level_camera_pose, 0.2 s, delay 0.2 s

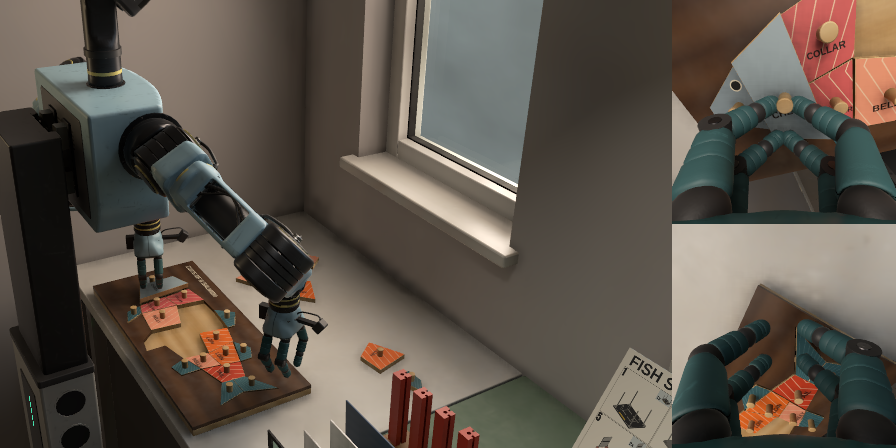R -73 974 1345, 0 100 0, -46 0 -89, 23, tips 19 -19 131, 19 20 131, -19 20 131, -19 -20 131. L -402 993 1679, 0 100 0, 23 0 -97, 7, tips 19 12 130, 19 -11 131, -19 -6 131, -19 5 131. Base. Camera 1872, 1 44 90, 100 -3 0
R482744586500600500454500411023t500500500i500500500m500500500r500500500 L399748670500600500523500403007t500500500i500500500m500500500r500500500 B500500500

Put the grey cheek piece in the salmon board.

Rt500499500i500501500m500501500r500499500 L399749670501600501523500403000t500492497i500512495m500512494r500486493
